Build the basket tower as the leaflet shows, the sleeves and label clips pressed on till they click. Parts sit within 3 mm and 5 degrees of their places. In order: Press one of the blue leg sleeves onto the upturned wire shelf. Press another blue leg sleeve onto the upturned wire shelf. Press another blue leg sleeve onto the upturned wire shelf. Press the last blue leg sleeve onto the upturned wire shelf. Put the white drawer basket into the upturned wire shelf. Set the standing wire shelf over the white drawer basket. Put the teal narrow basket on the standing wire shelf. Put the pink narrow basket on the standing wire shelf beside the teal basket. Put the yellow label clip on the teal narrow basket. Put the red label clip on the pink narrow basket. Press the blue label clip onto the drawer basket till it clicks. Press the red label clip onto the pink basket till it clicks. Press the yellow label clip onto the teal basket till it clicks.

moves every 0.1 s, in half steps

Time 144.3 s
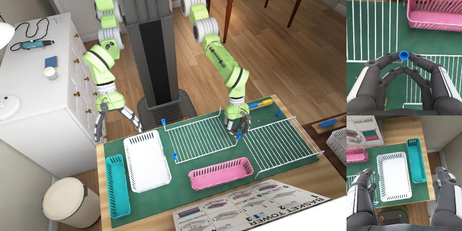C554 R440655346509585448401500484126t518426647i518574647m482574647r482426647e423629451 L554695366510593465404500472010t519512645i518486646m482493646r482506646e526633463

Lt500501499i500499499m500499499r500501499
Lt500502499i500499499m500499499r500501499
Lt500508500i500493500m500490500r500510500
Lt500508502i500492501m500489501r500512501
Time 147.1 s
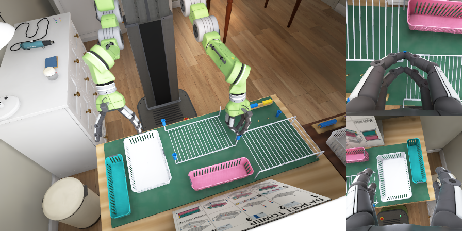C554 R440655346509585448401500484126t518426647i518574647m482574647r482426647e423629451 L554691366510593464404500472000t519507647i518494647m482493647r482506647e526632463

L499520506t500496498m500507497
L496528509t500492496i500512494m500514493r500486493
L496536511t500487494i500519490m500521489r500479489
L497542512t500487494i500520490m500522489r500478488
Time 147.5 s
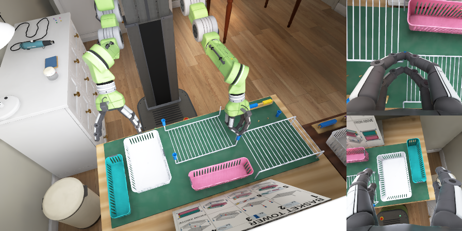C554 R440654347509585448401500484126t518426647i518574647m482574647r482426647e423629451 L554692366511592462404500471000t519506646i518496645m482494647r482505647e526633464

L497550514r500479488
L495552515m500521489
L495552515t499487494
L495552513
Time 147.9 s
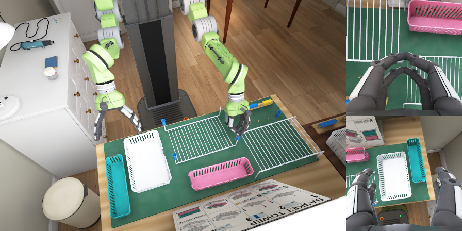C554 R440654347509585448401500484126t518426647i518574647m482574647r482426647e423629450 L554692366512591460404500471000t519506646i518496645m482495647r482505647e525634465

hold
hold
L498522508
L501498504
L502494502
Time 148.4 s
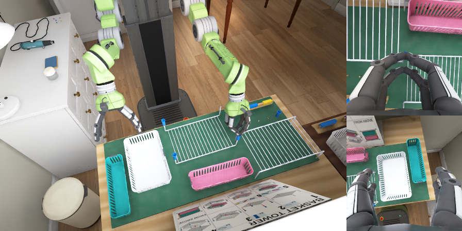C554 R440655346509585448401500484126t518426647i518574647m482574647r482426647e423629450 L554692366511592463404500471000t519506646i518497645m482495647r482505647e526633464

L502494502
hold
hold
L499498504
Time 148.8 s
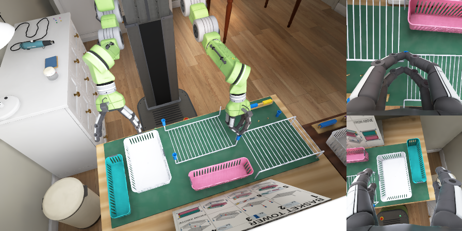C554 R440655347509585448401500484126t518426647i518574647m482574647r482426647e423629451 L555691367510593464404500472000t518507646i518496646m482495647r482505647e526632463

hold
L509492508500498500500t500489494i500516491m500518490r500482490
L525476518500496500500t500499497i500504496m500505495r500495495
L548472535500490500500t500510500i500489500m500490499r500510499e513500515
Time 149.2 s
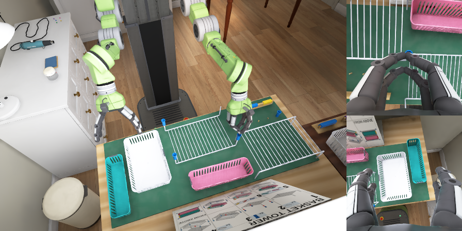C554 R440655346509585448401500484126t518426647i518574647m482574647r482426647e423629451 L557689368511593465405500470000t518507646i518496646m482494646r482505647e527631464

L571482552502486500500t500513501i500484501m500485500r500515500e520506523
L587496564502484500500i500485502
L592500565502482500500i500491501
L590502564500482500500t500502500
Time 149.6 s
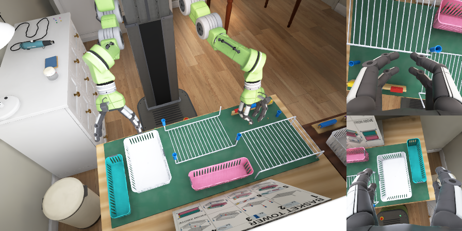C554 R440655347509585448401500484126t518426647i518574647m482574647r482426647e423629450 L574687380514593467408500460022t518520647i518481647m482480646r482519647e531633470

L591504563500482500500
L589514562502482500500
L587526562502482498500
L582540558500482498500
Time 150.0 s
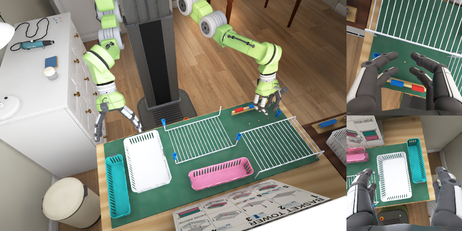C554 R440655346509585448401500484126t518426647i518574647m482574647r482426647e423629450 L592690392518594469414499449024t518520647i518480647m482479646r482520647e536634475

L576554555500482498500
L567556549500484498500
L553548540500486498500
L533530526498490498500
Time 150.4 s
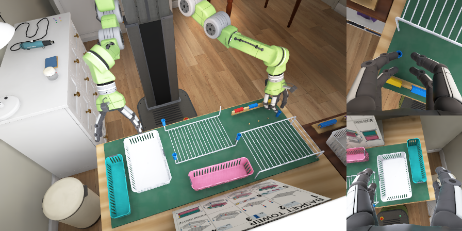C554 R440655346509585448401500484126t518426647i518574647m482574647r482426647e423629450 L607701402522594472421500439024t518521647i518480647m482479646r482520647e541637477

L514514513
hold
L498498502500500500500
hold
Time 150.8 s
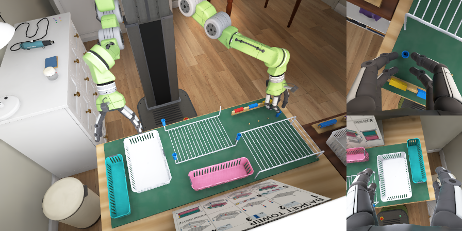C554 R440655347509585448401500484126t518426647i518574647m482574647r482426647e423629450 L609703404522593472422500437024t518521647i518480647m482479646r482520647e542637477

hold
hold
L498510500
L498524500
L498528500
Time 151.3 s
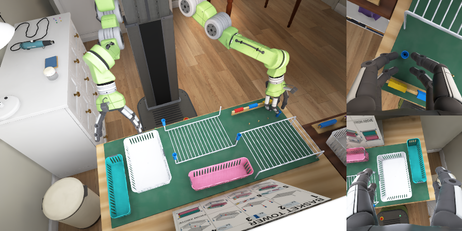C554 R440655346509585448401500484126t518426647i518574647m482574647r482426647e423629450 L609705404522593472422500437024t518521647i518480647m482479646r482520647e542638477

L498526502
L498518500
L498512502t500497500i500503500m500503500r500497500
L500504502t500495500i500505500m500505500r500495500
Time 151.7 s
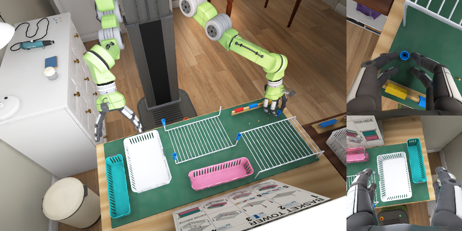C554 R440655346509585448401500484126t518426647i518574647m482574647r482426647e423629450 L609710403522593472422500437023t518520647i518480647m482480646r482520647e542639476

L497504503t500495500i500505500r500495500
Lt500495500i500505500m500505500r500495500
Lt500495500i500505500m500505500r500495500
Lt500495500i500505500m500505500r500495500
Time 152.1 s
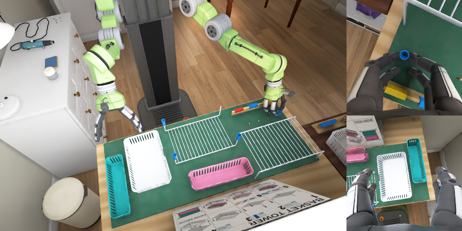C554 R440655346509585448401500484126t518426647i518574647m482574647r482426647e423629450 L609711404522593472422500437011t518513647i518486647m482486647r482514647e542639477

Lt500499500i500501500m500505500r500495500
Lm500505500r500495500
Lm500505500r500495500
Lm500505500r500495500
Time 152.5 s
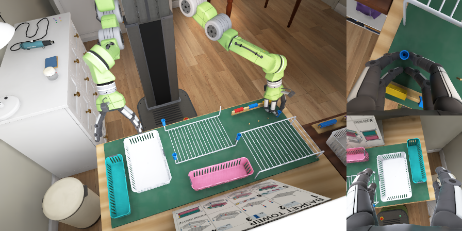C554 R440655346509585448401500484126t518426647i518574647m482574647r482426647e423629450 L609710404522593472422500437011t518513647i518486647m482491647r482508647e542639477

Lt500492497i500511496m500509496r500491496
Lt500477488i500532482m500528482r500471481
Lt500466478i500547465m500543464r500457463
Lt500463473i500550458m500545458r500454457
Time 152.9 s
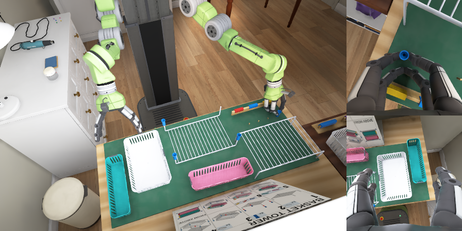C554 R440655346509585448401500484126t518426647i518574647m482574647r482426647e423629450 L609711404522593472422500437006t518510646i518488646m482495645r482504645e542639477

Lt500464474r500455458
L500494500m500544460
L500478500t500465475
L498460502500502498500t500465476
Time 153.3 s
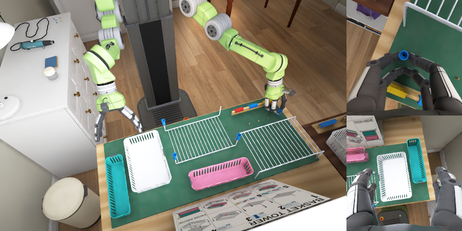C554 R440655346509585448401500484126t518426647i518574647m482574647r482426647e423629450 L609708403522593472422500438005t518510645i518488646m482495645r482504645e542639477

L491450502500506498500
L483452502500512500500
L464462505500526500500
L443474506500542500500
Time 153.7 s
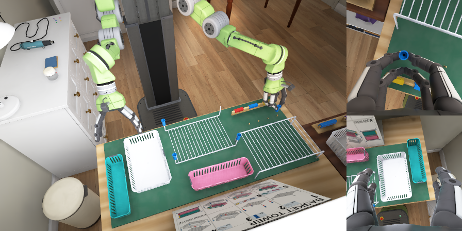C554 R440655346509585448401500484126t518426647i518574647m482574647r482426647e423629450 L604699404519593469414501449005t518510645i518488646m482495645r482504645e539637479

L429480507502554502500
L423480506502558502500
L421482505500560500500e475510521
L421482505500560500500e478508518
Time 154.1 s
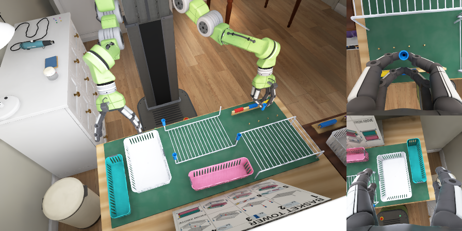C554 R440655347509585448401500484126t518426647i518574647m482574647r482426647e423629450 L587696405506593464401501488005t518510645i518488646m482495645r482504645e533638484

L421482507500562502500e481502514
L421480505500562502500e484496509
L421482505500560502500e487498505
L419482505502560502500
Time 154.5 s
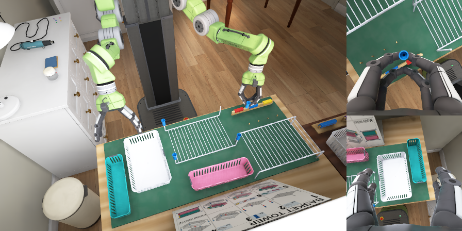C554 R440655346509585448401500484126t518426647i518574647m482574647r482426647e423629450 L571692406490593465405501530005t518510645i518488646m482495645r482504645e529639487

L419482505502562502500
L419480505500562502500
L421482505500560502500
L423486504502558500500
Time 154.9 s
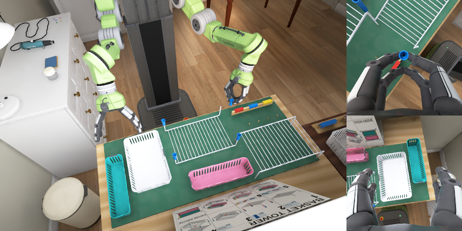C554 R440655346509585448401500484126t518426647i518574647m482574647r482426647e423629450 L554688407477593473426501567005t518510645i518488646m482495645r482504645e526637488

L440502503502546502500
L458518503500532502500
L479516502500516502500
hold
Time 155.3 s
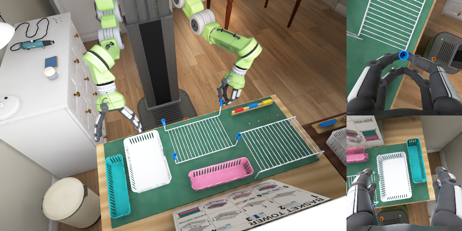C554 R440655346509585448401500484126t518426647i518574647m482574647r482426647e423629450 L547690407471593479441500581005t518510645i518488646m482495645r482504645e525638487

L500498502
hold
L500500502
L500506502497500497500
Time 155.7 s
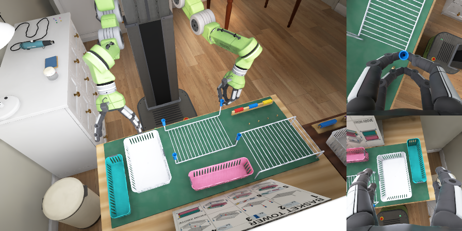C554 R440655346509585448401500484126t518426647i518574647m482574647r482426647e423629451 L547691407471593478441500580005t518510645i518488646m482495645r482504645e525638487

L499512504495500493500
L497518503495500495500t500466476i500550457
L497522503
L499524504
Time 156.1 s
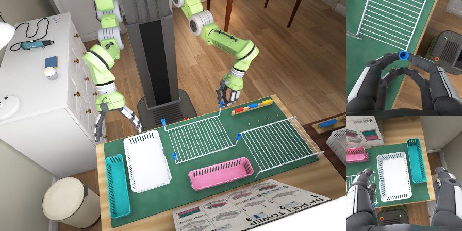C554 R440655347509585448401500484126t518426647i518574647m482574647r482426647e423629451 L546695408474593476441504581005t518510645i518488646m482495645r482504645e524640489

L499526504
L499526506
L498528508
L496538509
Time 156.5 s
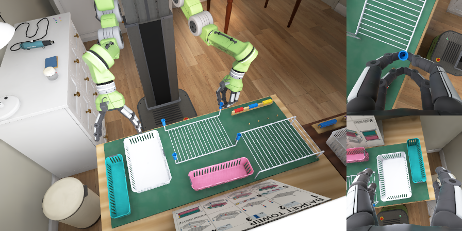C554 R440654347509585448401500484126t518426647i518574647m482574647r482426647e423629450 L546697408474593474441506580005t519509644i518488646m482495645r482504645e524641490

L496544511t500465476i500550459
L496544511
hold
hold
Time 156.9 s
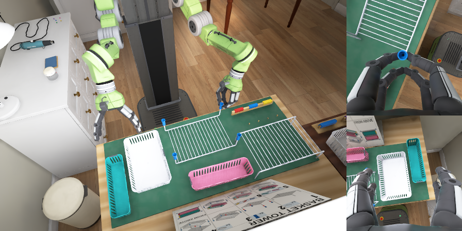C554 R440654347509585448401501484126t518426647i518574647m482574647r482426647e423629450 L546698408473592472441507580005t520508644i518487645m482495645r482504645e523642490

L497518505504500499500
L499498504502500498500t499474484i500542473m500537473r500463472
L500496502500500498500t500491496i500517494m500514493r500485493
L500496502t501500500i500501500m500500501r500500501
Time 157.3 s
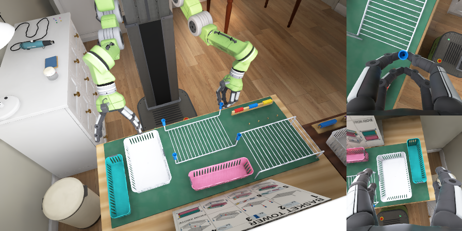C554 R440655346509585448401500484126t518426647i518574647m482574647r482426647e423629450 L547697408473592471441508580007t520510645i518487646m482494645r482505646e523642491

Lt500500499i500499500m500499500r500501500
Lt500500499i500498499m500499499r500501499
Lt500501499i500499499m500499499r500501499
Lt500505500i500496500m500494500r500506500
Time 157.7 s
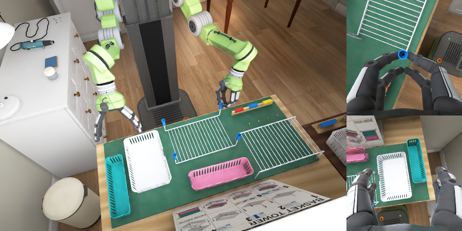C554 R440655346509585448401500484126t518426647i518574647m482574647r482426647e423629450 L546697408474592472441508580012t520512644i518484646m482492645r482507646e523642491

Lt499510501i500493500m500489501r500512501
Lt499508502i500494500m500489501r500512501
Lt499504502i500498500
hold
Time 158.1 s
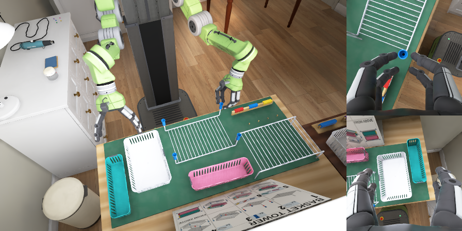C554 R440655346509585448401500484126t518426647i518574647m482574647r482426647e423629450 L547697408474592472441507580026t519521646i518478646m482481646r482519647e523641491

Lm500498500
Li500501500r500501500
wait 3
R503504503t500502500i500498500m500498500r500502500 L504468501
R509510504500500502500t500508500i500492500m500492500r500508500 L516442501
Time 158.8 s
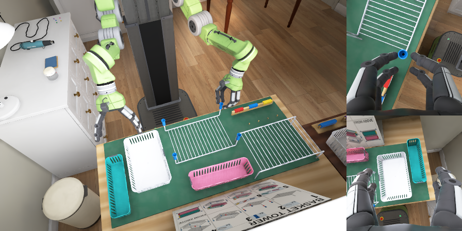C554 R440655346509585448401500484126t518427647i518573647m482573647r482427647e423629451 L547695408474592472441507580024t519520647i518479646m482480646r482520647e523641491

R516516503500498502500t500512500i500488500m500488500r500512500 L551446499
R518518504502498502500t500511500i500489500m500489500r500511500 L589472497
R524522503502498502500t500508500i500489500m500489500r500511500e505500497 L612484493e564486450
R528526502501498504500t500506500i500489500m500489500r500511500e504496501 L616488492e570486452
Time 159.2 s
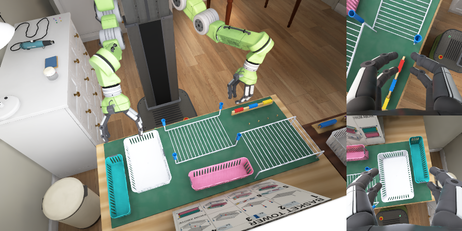C554 R444659347508585449402499483103t518440647i518559647m482559647r482441647e424629451 L562687407473592472441507580024t519520647i518480646m482480646r482520647e531637484

R526528504501496504500t500505500i500489500m500489500r500511500 L614488494
R525526505t500505500i500489500m500489500r500511500 L609488497
R525526505500498502500t500507500i500489500m500489500r500511500 L590490499
R525528505501498504500t500508500i500489500m500489500r500511500 L568490498
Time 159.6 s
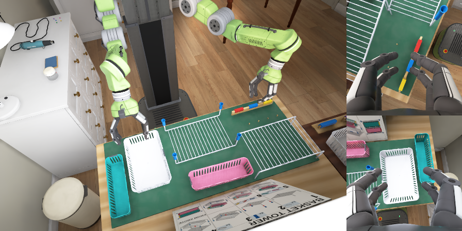C554 R450665347507586449402496481082t518447647i518546647m482546647r482454647e426630451 L585685406473592472441507580024t519520647i518480646m482480646r482520647e546632476

R526528504501496504500t500509500i500489500m500489500r500511500 L535494497
R526528504501496504500t500509500i500488500m500488500r500512500
R526528504t500509500i500488500m500488500r500512500 L498500502
R526526504502498502500t500509500i500487500m500487500r500513500
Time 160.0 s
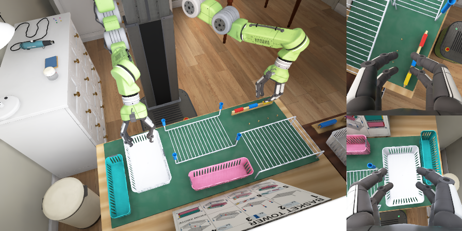C554 R456671348505587450403493479057t518459647i518532647m482532647r482468647e428632451 L590685405473592472441507580024t519520647i518480646m482480646r482520647e549630475

R525528505502498502500t500511500i500488500m500488500r500512500
R526528504501496504500t500512500i500494500m500494500r500506500
R526528504t500513499i500495499m500495499r500504499
R526528504502496502500t500504499i500493498m500493498r500507498
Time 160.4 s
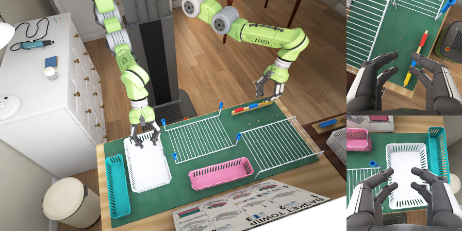C554 R462677348504587451403491477032t518473647i518522647m482522647r482478647e430633450 L590685405474592472441507580024t519520647i518480646m482480646r482520647e549630475

R526528504502498502500t500514495i500476491m500476491r500524491
R526528504501498504500t500504500i500500501m500500501r500500501
R525528505501496504500i500507502m500506502r500494502
R523526505i500512504m500512504
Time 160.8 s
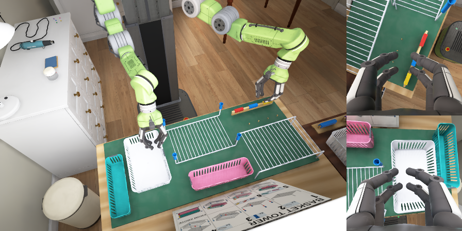C554 R467683349502588453404488475018t518480646i518515646m482514646r482485646e433634448 L590685405474592472441507580024t519520647i518480646m482480646r482520647e549630475

R522524503500498502500t500500501
R522522503502498502500
R518518504502498502500
R514516503500498502500
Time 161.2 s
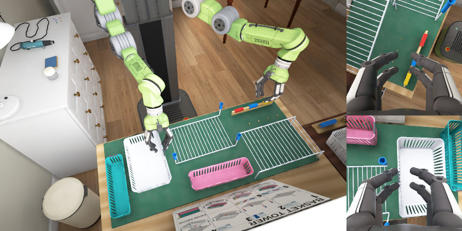C554 R472688349501588453405487473023t518480647i518520647m482520647r482481646e435634447 L590685405474592472441507580024t519520647i518480646m482480646r482520647e549630475

R510512502500498502500
R508508502
hold
hold
